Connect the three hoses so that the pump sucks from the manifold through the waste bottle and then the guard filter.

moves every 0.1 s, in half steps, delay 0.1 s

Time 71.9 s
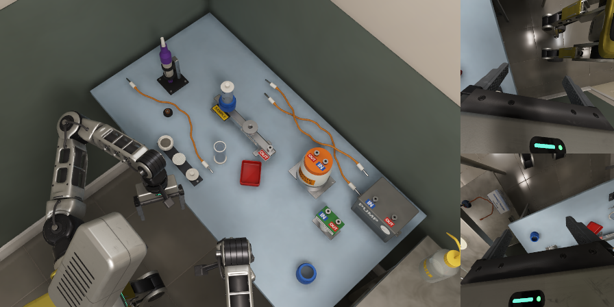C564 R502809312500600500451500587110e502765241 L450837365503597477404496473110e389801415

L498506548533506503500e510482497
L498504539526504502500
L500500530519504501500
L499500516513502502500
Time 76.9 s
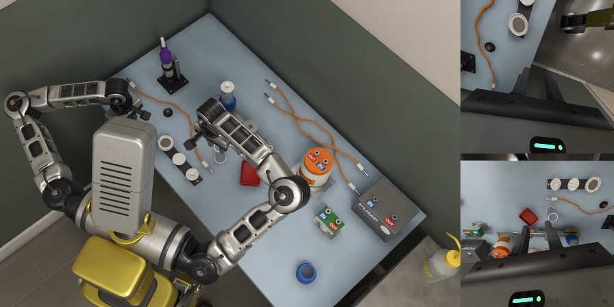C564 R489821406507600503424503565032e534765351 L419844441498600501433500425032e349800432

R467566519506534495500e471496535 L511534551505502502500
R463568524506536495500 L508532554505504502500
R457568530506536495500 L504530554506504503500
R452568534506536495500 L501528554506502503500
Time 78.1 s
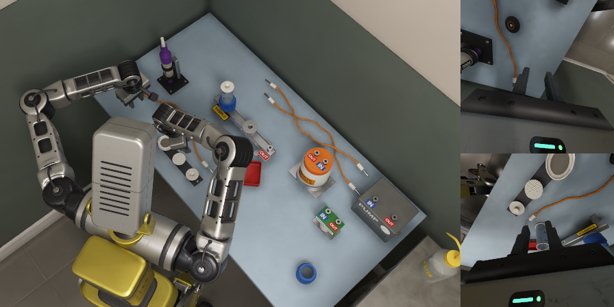C564 R463858428524597501493501600032e498774383 L418859473491599512429502430032e357805436

R478530527503534492500e461548529 L489512540505504504500e509496504
R485526524503534492500e471550527 L488510538505504504500
R488524520502534490500e474550523 L490508537505504504500
R490522516502534490500e476550519 L491510534505504504500
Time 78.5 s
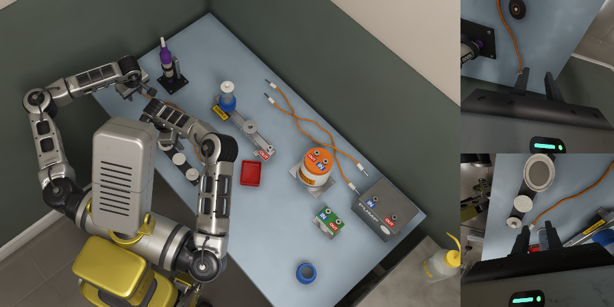C564 R459864433530595495519499598032e491785389 L416861481489598515426502432032e359805437

R496520514502534490500e479546516 L490512532505504504500
R503518510502536490500e484544513 L492512531503504505500
R507516505503536489500e489538510 L492512531503502505500
R512514501503534489500e492528506 L493514531505504504500
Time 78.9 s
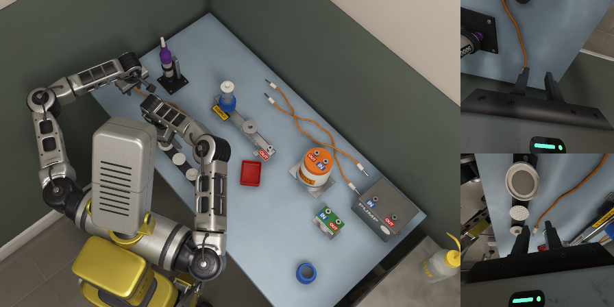C564 R459868435535593487544496590032e487794392 L414864488485597518425501434032e362806438

R514512497502534490500e497524504 L495516530505504504500
R519514492502534490500e506526503 L495518530505504504500
R523514488502534490500e513522502 L497522529505504504500
R530514484503532492500 L496526527505504504500
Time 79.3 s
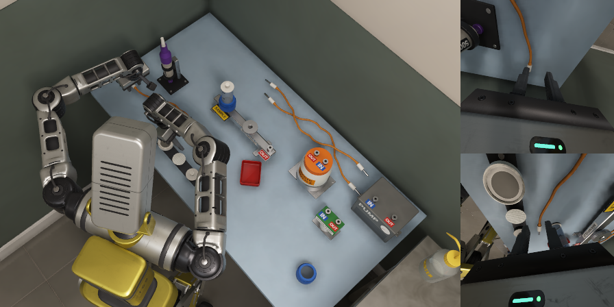C564 R463871433537590479565491576032e488800393 L413868494483596521423500437032e365807439

R535516481503528492500 L499528528505502504500
R534520480503522494500 L500532522504502503500
R529522482503514496500 L500534518
R517514489501508497500 L498522510
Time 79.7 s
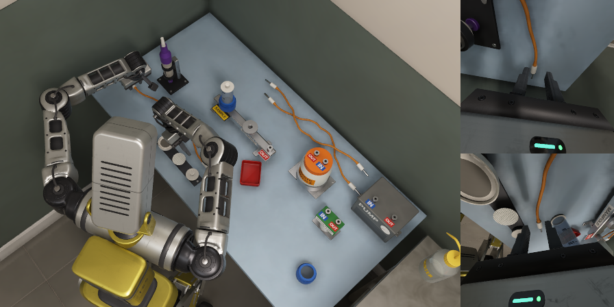C564 R470875429538589475576486564032e494800392 L413874499481595524422500438032e369811440

R507506496 L500508504
hold
hold
hold
R509512491498498501500 L495514507501500502500
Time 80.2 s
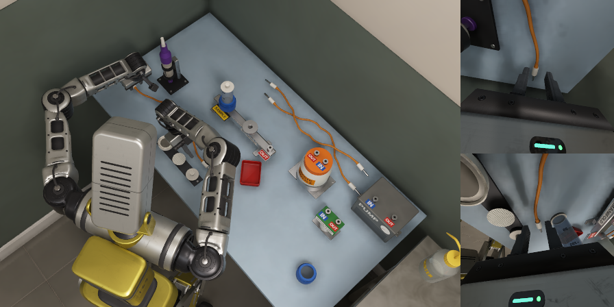C564 R471876429538589474577486563032e494800392 L413876500481595524422500438032e369811440

R518526482 L490528515501498502500
R523534479 L489536517
R523532479500498500500 L490536516500498500500
R519528481 L490532516
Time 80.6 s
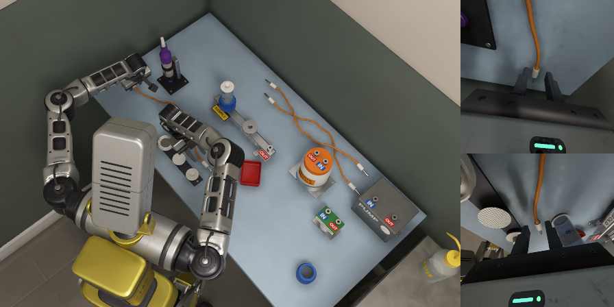C564 R474881425538589474576486564032e499802391 L411881502480595524422500437032e371814440

R515524485 L491526514
R511516490 L493516508
R508510494 L496512505
R504506495 L497508504
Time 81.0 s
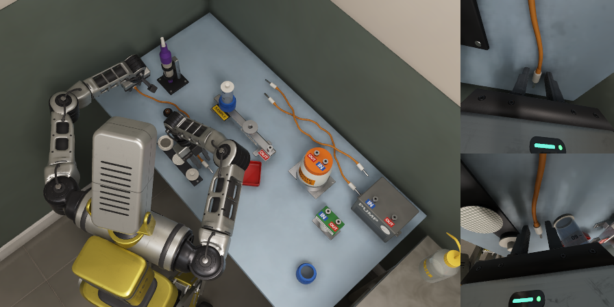C564 R477885423538589474575486564032e502803391 L409886505480595524423500437032e373817440

R504506495
hold
R505506497497500499468 L497504504501498502468
hold
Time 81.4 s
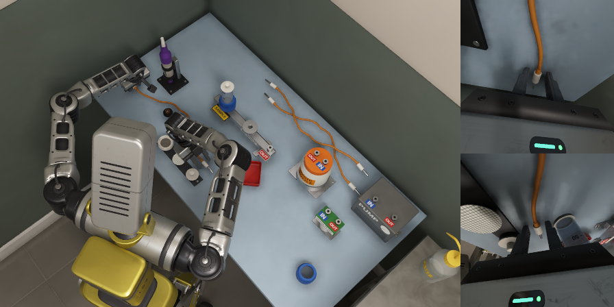C564 R477885423537589475576486564032e502803391 L409886505480595524423500437032e373817440

L498504501500500500500
hold
hold
hold
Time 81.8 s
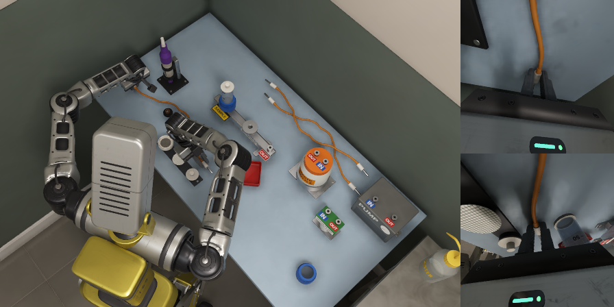C564 R478886422537589474576487564013e502803391 L409886505480595525423500437013e373817440

R503490501 L499496498
R502476499502500499500 L499486498
R496452500504500503500 L503470494498498496500
R490434503505500506500 L509458486496496493500
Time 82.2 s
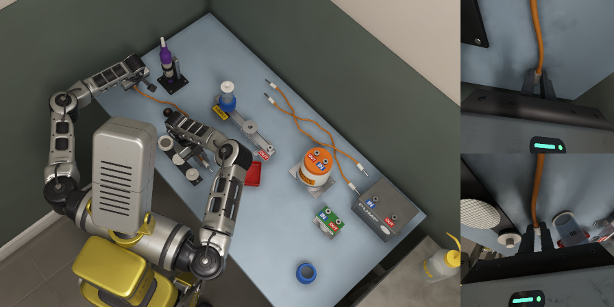C564 R478881422537589475576486564013e503800390 L409883505481595524423500436013e372815440

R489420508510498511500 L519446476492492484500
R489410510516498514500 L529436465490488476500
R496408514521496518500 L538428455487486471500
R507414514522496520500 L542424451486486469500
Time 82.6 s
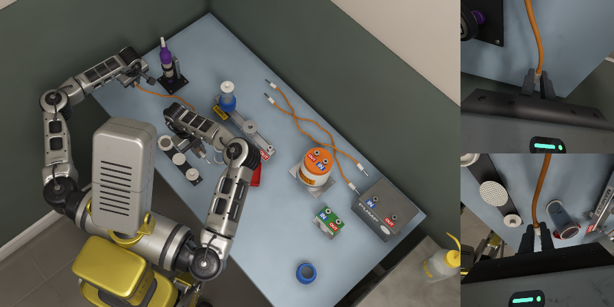C564 R476862424528595486576487564013e510788385 L415870498495599516429507430013e366810439

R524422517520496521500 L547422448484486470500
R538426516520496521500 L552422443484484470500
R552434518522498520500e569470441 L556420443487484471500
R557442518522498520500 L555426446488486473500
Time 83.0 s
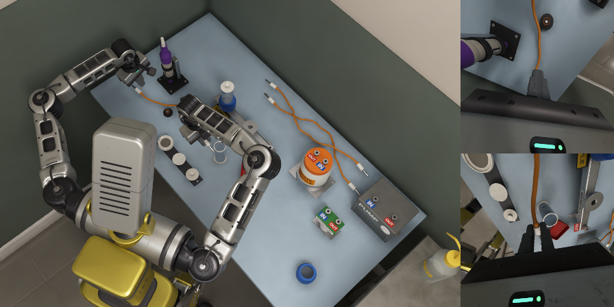C564 R483846428513599502576488564013e524780374 L425853486515599506440515421000e361806438

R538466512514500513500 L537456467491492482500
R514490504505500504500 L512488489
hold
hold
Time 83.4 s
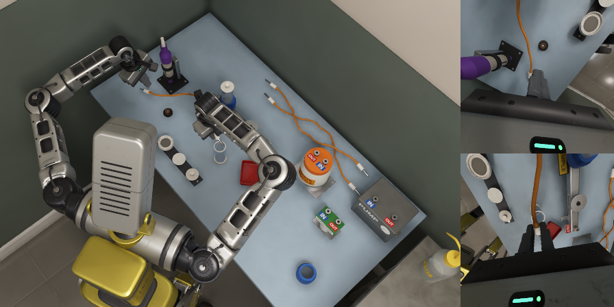C564 R488842429508599508576489563013e530779369 L430848482523597503444516419000e360805437

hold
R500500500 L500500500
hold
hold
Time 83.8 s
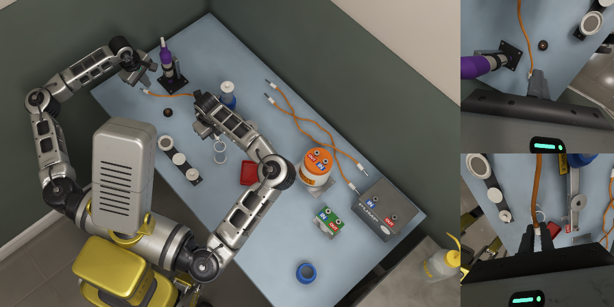C564 R488842429508599508577489563013e529779369 L430848482523597503444516419000e360805437

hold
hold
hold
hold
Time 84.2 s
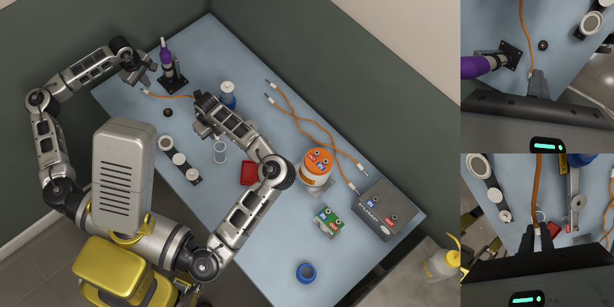C564 R488842429508599508577489563013e529779369 L430848482523597503444516419000e360805437

hold
L496518505501500502532
L492538511504500507500
L484560522508500516500
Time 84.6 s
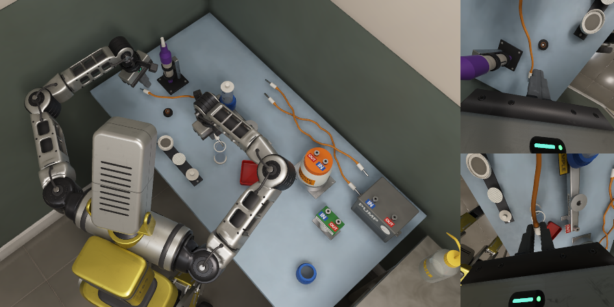C564 R488842429508599508577489563013e529779369 L429852483521598504443515419000e360806437

L482570530514502522500
L486570534515502524500
L494564532515502524500
L500552525512502519500
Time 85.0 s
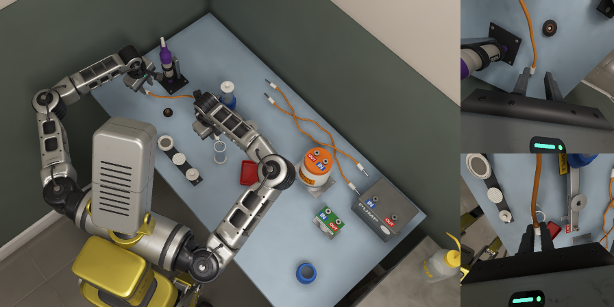C564 R488842429508599508577489563013e529779369 L426866490504599514440514421032e366810439

L500542518508500511500
L499524512
hold
hold
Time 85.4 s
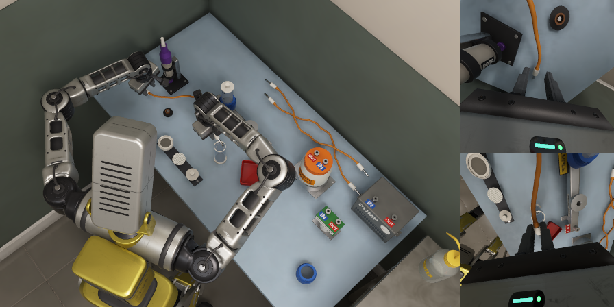C564 R488842429508599508577489563013e529779369 L426872492499598517439513422032e369812440

hold
hold
L496514505496502497500
L493528508493504495500
L490536512492506493500
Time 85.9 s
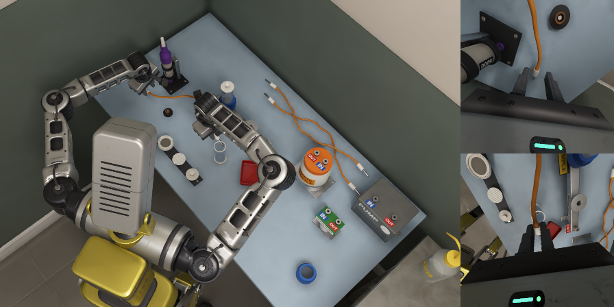C564 R488842429508599508577489563013e529779369 L425875493501599515438512422032e369813440

L492536511494504492500
L494532510496502493500
L495526507
L497518506
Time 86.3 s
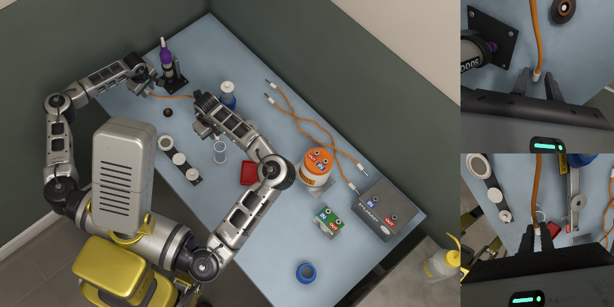C564 R488842429508599508577489563013e529779369 L424881495506599511437513423032e369817439

L497514504
hold
L500504500
hold
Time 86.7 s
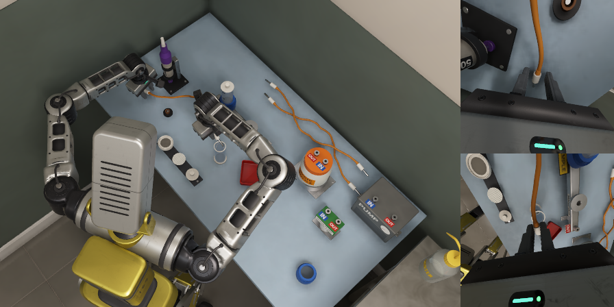C564 R488842429508599508577489563013e529779369 L424883496506599512437513423032e369818439

L500502500500500500468
hold
hold
hold
